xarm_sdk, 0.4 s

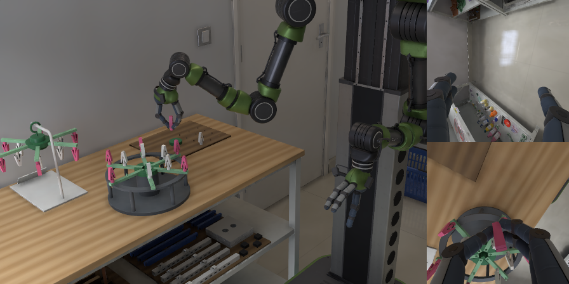R 441 -514 219, -5 7 -100, -52 85 9, 5, tips 0 -11 144, 12 10 146, -12 11 146. L 431 220 124, 71 1 -71, -71 0 -71, 126, tips 0 75 145, 12 -74 147, -12 -74 147. Base. Camera 1574 922 955, -62 -67 -41, -71 70 -5
right.set_servo_cartesian([440.8, -513.6, 218.7, 174.9, -0.4, -148.2])
right.set_gripper_position(33)
right.move_thumb(0.0, -11.2, 144.0)
right.move_index(11.5, 10.2, 145.8)
right.move_middle(-11.5, 11.4, 145.9)
left.set_servo_cartesian([431.3, 220.3, 124.1, -135.0, 0.2, -89.8])
left.set_gripper_position(850)
left.move_thumb(0.0, 75.2, 145.4)
left.move_index(11.5, -74.1, 146.5)
left.move_middle(-11.5, -74.1, 146.5)
base.move(0.0, 0.0, 0.0)

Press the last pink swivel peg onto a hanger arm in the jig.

right.set_servo_cartesian([550.5, -437.1, 221.2, 174.6, 0.1, -134.6])
right.set_gripper_position(0)
right.move_thumb(0.0, 2.9, 137.3)
right.move_index(11.5, -3.6, 139.9)
right.move_middle(-11.5, -2.5, 140.0)
left.set_servo_cartesian([431.5, 220.2, 124.0, -135.0, 0.2, -89.8])
base.move(-0.1, 0.0, 0.0)
